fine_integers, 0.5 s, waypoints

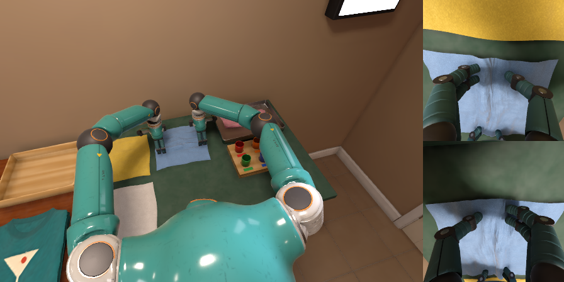R 609 -99 868, 1 0 -100, -100 -2 -1, 40, tips 0 -28 145, 12 29 146, -12 28 146. L 612 95 867, -1 1 -100, 100 1 -1, 41, tips 0 28 145, 12 -29 146, -12 -32 147. Base. Camera -118 29 1685, 64 -16 -75, -26 -97 -1
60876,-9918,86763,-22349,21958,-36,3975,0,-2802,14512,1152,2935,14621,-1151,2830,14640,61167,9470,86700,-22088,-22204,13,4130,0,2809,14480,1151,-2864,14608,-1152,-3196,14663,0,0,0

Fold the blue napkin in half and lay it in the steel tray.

61623,-9885,86784,-22354,21941,-53,3350,0,-2595,14540,1152,2497,14666,-1151,2512,14696,61956,9510,86590,-22091,-22235,-21,2550,0,2036,14390,1151,-2135,14539,-1151,-2165,14570,5,-13,0
